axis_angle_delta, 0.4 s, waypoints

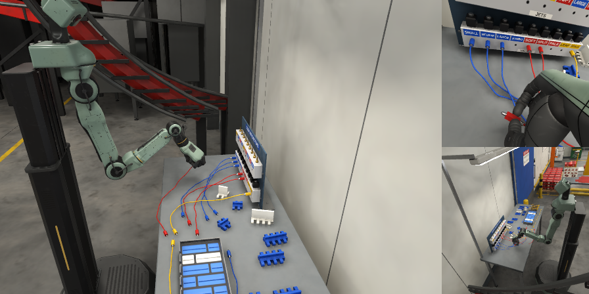R 552 117 91, -4 35 -93, 83 -52 -23, 0, tips 22 42 129, 25 68 131, 8 54 77, -13 50 69. Base. Camera 387 -1327 885, 19 88 -43, 98 -21 1

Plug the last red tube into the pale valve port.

position: 5.9 -9.6 3.3; rotation: 0.01 0.02 -1.00 24.3; thumb: 0.1 1.1 -0.5; index: 0.1 -1.1 -0.6; middle: 0.0 0.0 0.0; ring: 0.0 0.2 -0.1
base: 0.0 0.0 0.0
